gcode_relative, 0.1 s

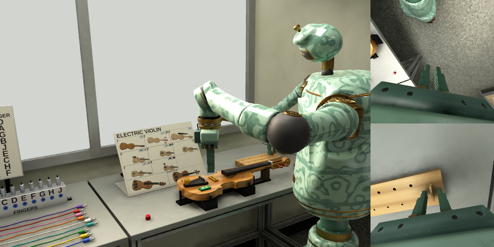R 199 -678 53, 0 0 -100, -76 -65 0, 26. L 419 300 314, -1 0 -100, -7 100 0, 13. Base. Camera 292 1284 684, 19 -95 -23, -98 -19 -3

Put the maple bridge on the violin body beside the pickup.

T1 G91 G1 X0.0 Y0.0 Z0.0 A0.0 B0.0 C0.0 S0.0
